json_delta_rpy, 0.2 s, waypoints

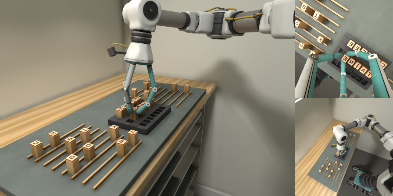R 476 -108 70, 4 20 -98, 6 -98 -19, 17, tips 0 -12 198, 16 7 199, -14 6 199. Base. Camera 154 386 339, 45 -82 -36, -88 -48 -1

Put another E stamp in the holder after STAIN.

{"arm": {"position": {"x": -0.3, "y": -0.5, "z": -8.2}, "grip": 0.01, "thumb": {"thumb_x": 0.0, "thumb_y": -0.1, "thumb_z": 0.0}, "index": {"index_x": -6.2, "index_y": -1.1, "index_z": -1.8}, "middle": {"middle_x": 6.2, "middle_y": -0.9, "middle_z": -1.9}}}
